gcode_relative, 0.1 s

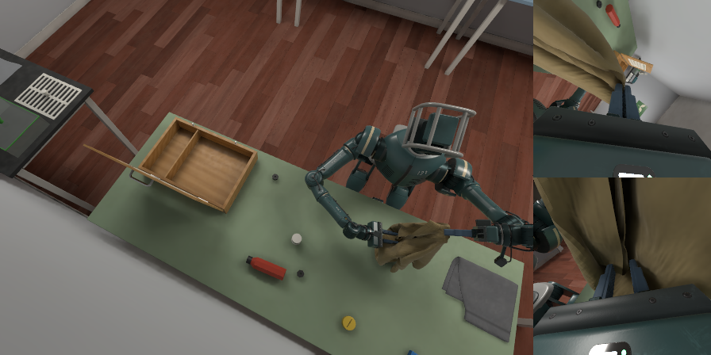R 429 62 963, -30 93 -20, 95 31 0, 27. L 464 108 1312, 24 -86 -46, 38 -35 86, 3. Base. Camera 906 -329 2235, -36 -19 -91, -44 90 -1

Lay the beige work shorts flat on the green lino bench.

T2 G91 G1 X0.0 Y0.0 Z0.0 A0.0 B0.0 C0.0 S0.0
